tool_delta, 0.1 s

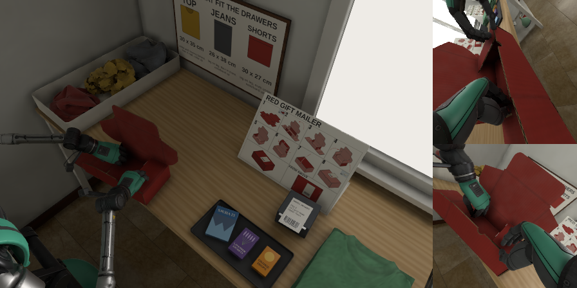R -292 989 647, 2 95 30, 23 -29 93, 13, tips 16 40 120, 20 62 123, 4 72 124, -12 84 122, -28 85 109. L -389 1055 812, 15 90 41, -95 1 32, 0, tips 16 -38 123, 21 -50 125, 4 -50 124, -12 -49 120, -27 -57 108. Base. Camera 1854, 1 76 65, 100 -1 0

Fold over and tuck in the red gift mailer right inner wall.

R500499506502501500501t500495501i501502501m500495500r500483500l500484500 L506501506499501501500t504463478i498522488m501509495r500502499l500500500 B500500500
